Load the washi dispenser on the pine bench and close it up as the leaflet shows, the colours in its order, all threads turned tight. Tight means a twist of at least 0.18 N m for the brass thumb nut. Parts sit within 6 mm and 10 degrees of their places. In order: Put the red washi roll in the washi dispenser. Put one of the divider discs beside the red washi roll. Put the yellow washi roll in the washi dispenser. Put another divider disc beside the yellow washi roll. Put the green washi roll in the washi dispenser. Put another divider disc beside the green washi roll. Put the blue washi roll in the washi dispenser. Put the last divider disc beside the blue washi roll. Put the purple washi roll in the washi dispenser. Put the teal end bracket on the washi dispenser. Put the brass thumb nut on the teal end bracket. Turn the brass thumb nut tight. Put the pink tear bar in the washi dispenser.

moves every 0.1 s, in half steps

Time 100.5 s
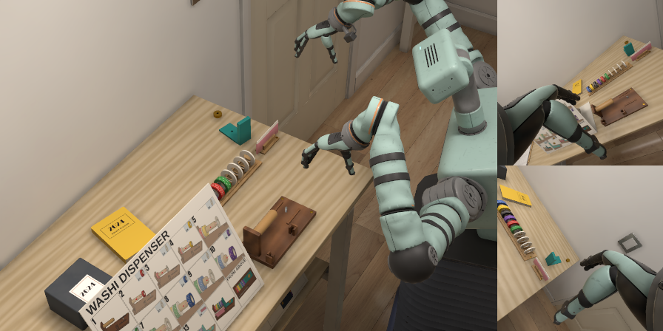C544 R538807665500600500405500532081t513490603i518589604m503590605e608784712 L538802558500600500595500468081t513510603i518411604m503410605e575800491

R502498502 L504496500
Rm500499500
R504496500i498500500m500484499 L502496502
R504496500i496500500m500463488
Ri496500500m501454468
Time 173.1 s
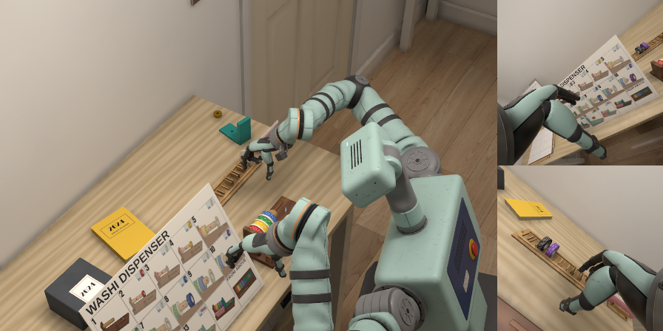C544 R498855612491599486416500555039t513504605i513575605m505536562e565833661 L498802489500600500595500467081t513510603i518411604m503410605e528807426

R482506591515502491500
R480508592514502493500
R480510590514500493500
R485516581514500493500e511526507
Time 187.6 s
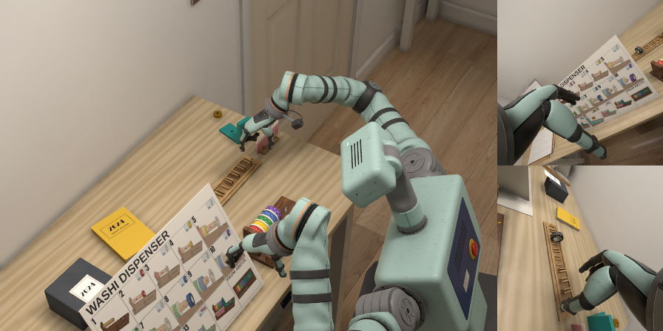C544 R497850628500600499401500485039t512504605i512574606m505537562e575843666 L498802489500600500595500467081t513510603i518411604m503410605e528807426

R481498600502456500500
R479498600502456500500
R478498598502456500500
R480500592502454500500
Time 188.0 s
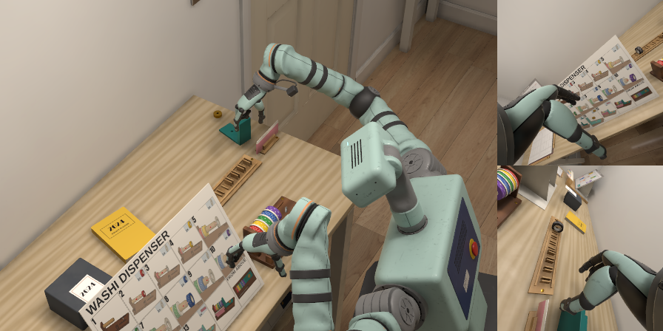C544 R493850651500600499412499453039t512504605i512574606m505537562e573846665 L498802489500600500595500467081t513510603i518411604m503410605e528807426

R483502581502454500500
R488508557504466502500
R494512530504482502500
R499506512504492500500
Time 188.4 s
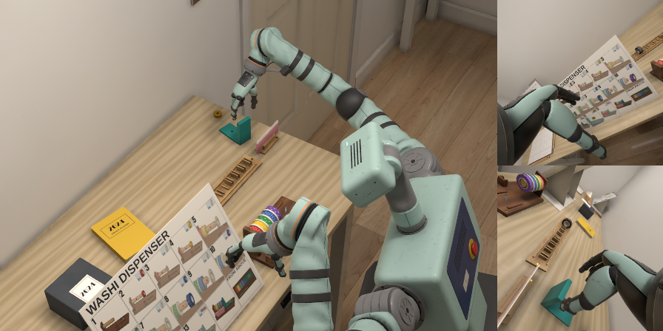C544 R490852665499600499426499432039t512504605i512574606m505537562e564844661 L498802489500600500595500467081t513510603i518411604m503410605e528807426

hold
hold
hold
hold
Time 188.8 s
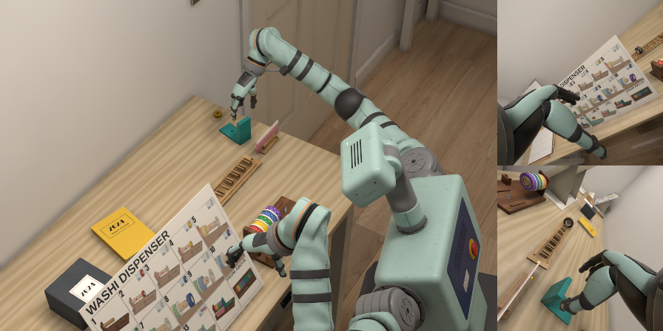C544 R489853666500600500427500431039t512504605i512574606m505537562e564844661 L498802489500600500595500467081t513510603i518411604m503410605e528807426

R502496498
R502496496
hold
hold
hold
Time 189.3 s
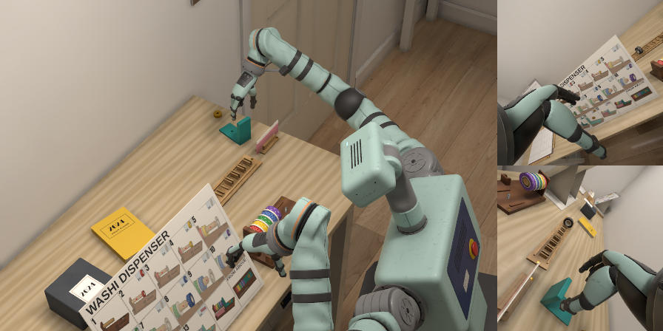C544 R489853665500600500427500431039t512504605i512574606m505537562e564844661 L498802489500600500595500467081t513510603i518411604m503410605e528807426

R502508498
R500518498
R500530498
R500538498
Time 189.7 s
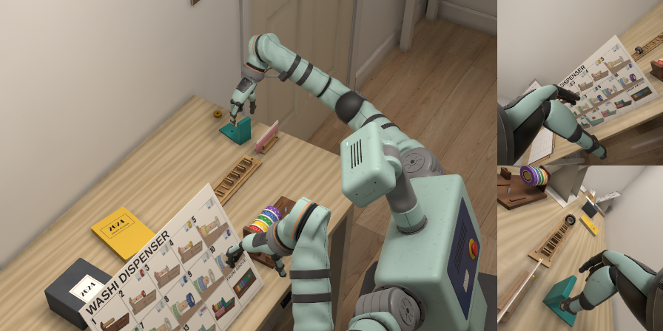C544 R489858665500600500427500431039t512504605i512574606m505537562e565847661 L498802489500600500595500467081t513510603i518411604m503410605e528807426

R502532498
R502522498
R504510498
hold
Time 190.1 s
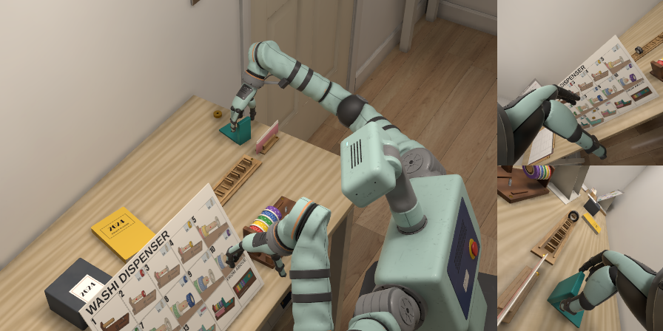C544 R489863665500600500427500431039t512504605i512574606m505537562e566851662 L498802489500600500595500467081t513510603i518411604m503410605e528807426

R502498500
hold
Rt500501500i500498500
Rt500507500i500493500
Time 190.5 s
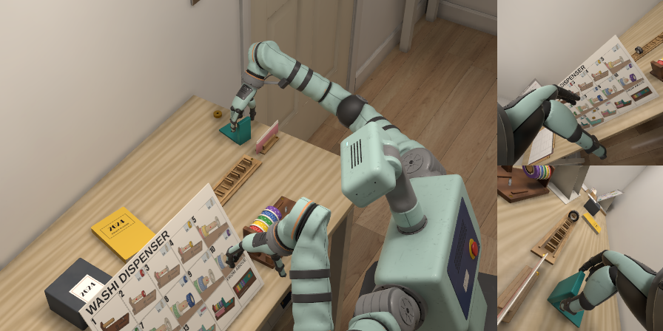C544 R489863665500600500427500431038t512505605i512573606m505537562e566851662 L498802489500600500595500467081t513510603i518411604m503410605e528807426

Rt500510500i500489500
Rt500510500i500489500
Rt500509500i500495500
Rt501500499i501496499
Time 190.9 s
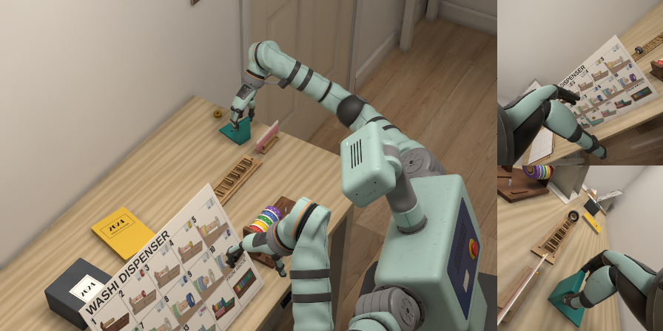C544 R489863665500600500427500431026t512512605i512565606m505537562e566851662 L498802489500600500595500467081t513510603i518411604m503410605e528807426

Rt501506499i501490498m500500498
Rt501513498i502484497m500500497
R502494498t501516498i502485497
R502480498t501518497i502484497m500500497
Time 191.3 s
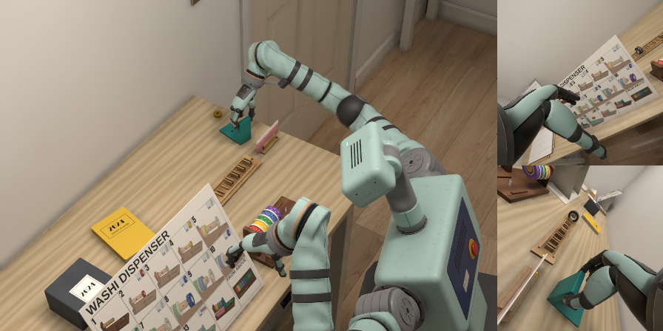C544 R489863665500600500427500431026t513511605i513563605m505537559e566850662 L498802489500600500595500467081t513510603i518411604m503410605e528807426

R504460498
R504434498t501518497m500500497
R504414496i501483496
R507408486500502500500
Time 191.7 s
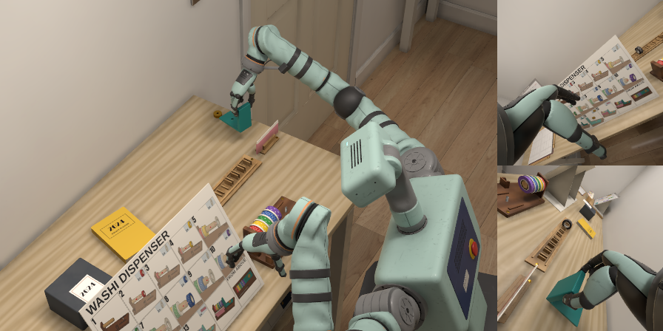C544 R489848664500600500427500432026t513512604i512563605m505537556e563842660 L498802489500600500595500467081t513510603i518411604m503410605e528807426

R510412469500508500500i502483496m500500498
R518436445500526500500e514490507
R527462422500546500500
R532482408500552502500m500501498
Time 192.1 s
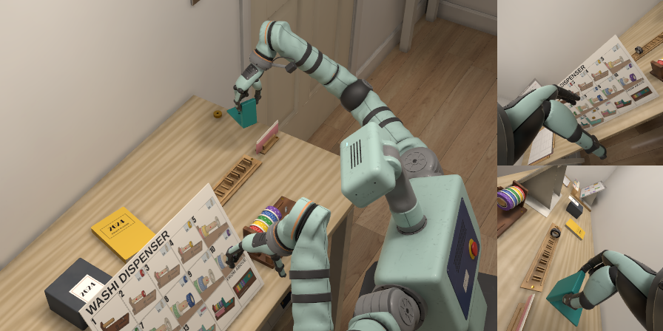C544 R493836650500600501412501452026t513512604i513563605m505537554e567837662 L498802489500600500595500467081t513510603i518411604m503410605e528807426

R533494400500550502500
R533498398498548500500
R533498400496548500500
R533498400498550500500
